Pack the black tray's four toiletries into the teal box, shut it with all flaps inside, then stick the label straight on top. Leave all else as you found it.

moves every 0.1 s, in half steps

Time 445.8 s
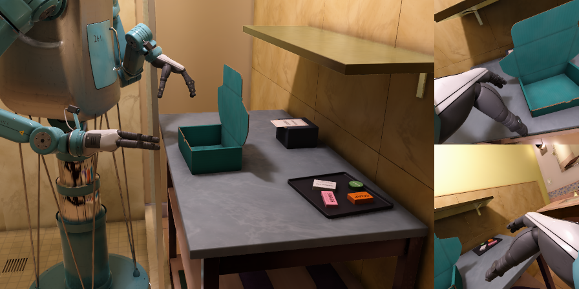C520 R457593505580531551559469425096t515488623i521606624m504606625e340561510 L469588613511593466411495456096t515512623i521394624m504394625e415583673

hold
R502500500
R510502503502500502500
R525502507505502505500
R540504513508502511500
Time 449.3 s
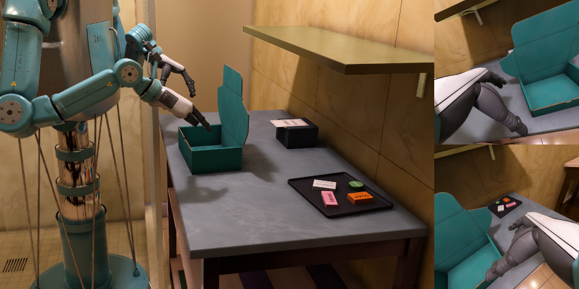C520 R486588540533565569577524441072t515488623i515605624m506544574e385576500 L469588613512593466411495455096t515512623i521394624m504394625e415583673

B496489520
B494485529
B492481537
B490476544
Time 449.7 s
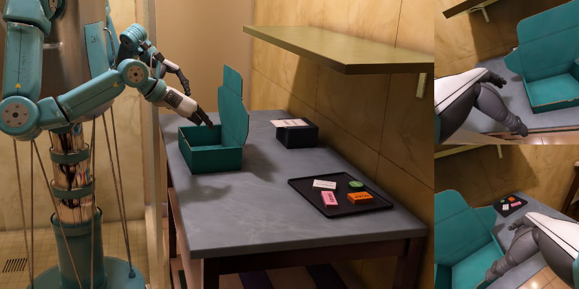C520 R487588543527565571582524447072t515488623i515605624m506544574e390576495 L464588614514593467415495448096t515512623i521394624m504394625e405583670

B489472551
B488469558
B488466563
B487464568
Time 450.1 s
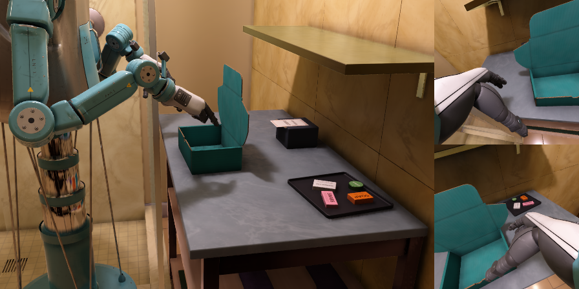C520 R489588549514565575590524463072t515488623i515605624m506544574e402576484 L454588614520593470425495434096t515512623i521394624m504394625e386583659

B486462572
B485460575
B485458577
B485458579
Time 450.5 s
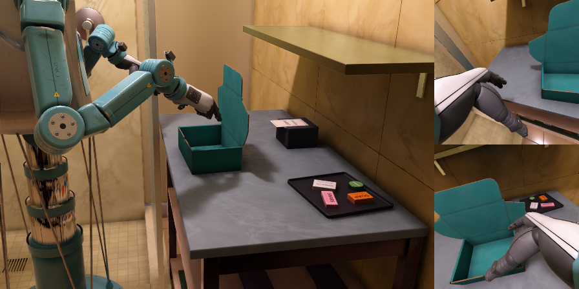C520 R490588557496565576596524484072t515488623i515605624m506544574e421576474 L440588613527593475443495418096t515512623i521394624m504394625e365583640

B485458579
B485458579
B485458577
B486460574
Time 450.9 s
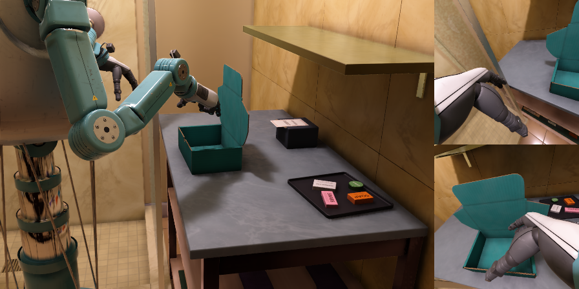C520 R490588566478565573597524508072t515488623i515605624m506544574e442576468 L428588607532593483465495407096t515512623i521394624m504394625e347583616

B487462571
B487465567
B487468561
B488470555
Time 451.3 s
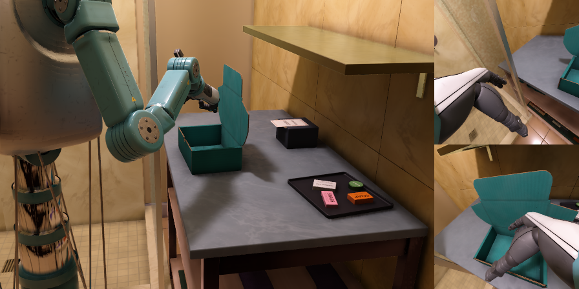C520 R487588573463565566593524529072t515488623i515605624m506544574e462576468 L418588601535593490485495401096t515512623i521394624m504394625e338583592

B490474549
B492478542
B493482534
B494486526
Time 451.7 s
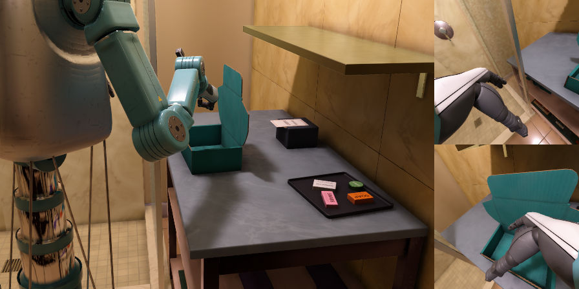C520 R485588577454565561588524541072t515488623i515605624m506544574e474576469 L413588596536593495499495400096t515512623i521394624m504394625e334583576

B496491518
B498495509
hold
hold
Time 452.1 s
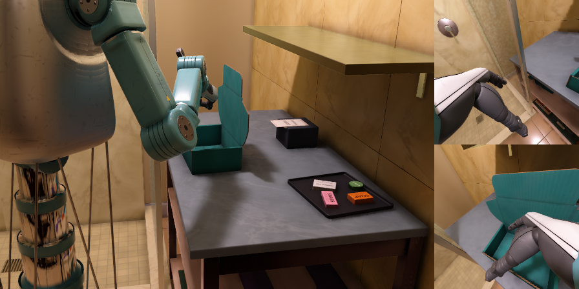C520 R485588578452565559587524544072t515488623i515605624m506544574e477576470 L412588594536593496502495400096t515512623i521394624m504394625e334583571

hold
hold
R500506500e492508503 L500506500
R500520500e481528507 L500520500e500518500
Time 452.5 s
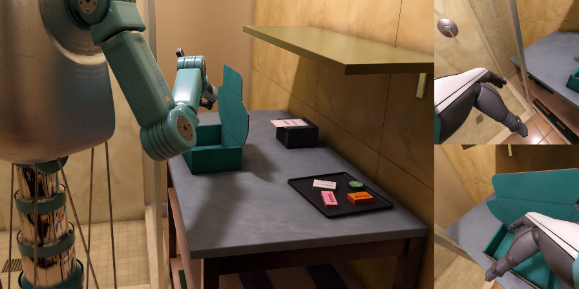C520 R485588578452565559587524544072t515488623i515605624m506544574e476577470 L412588594536593496502495400096t515512623i521394624m504394625e334583572

R500536500e473548510 L500536500e500536502
R500546500e471558510 L500546500e500544502
R500550500e473558510 L500548502e498546500
R500544500e475554511 L500544500e500546502
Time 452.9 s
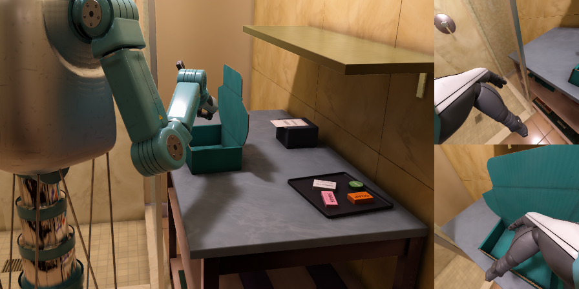C520 R485598578452565559587524544072t515488623i515605624m506544574e471588472 L412598594536593496502495400096t515512623i521394624m504394625e333591572

R500530500e482550515 L500532500e509542505
Re483532512 L500514500e508524503
hold
hold
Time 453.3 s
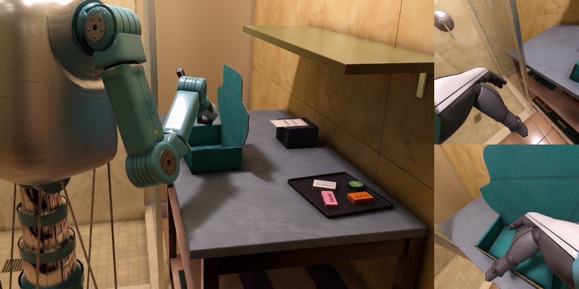C520 R485601578452565559587524544072t515488623i515605624m506544574e467595474 L412602594536593496502495400096t515512623i521394624m504394625e334597572

hold
hold
R506502487500504500500t500502501i500494502 Lt500498501i500502501m500502500
R514502468502508500500t500507501i500491501 Lt500493501i500507501m500508500
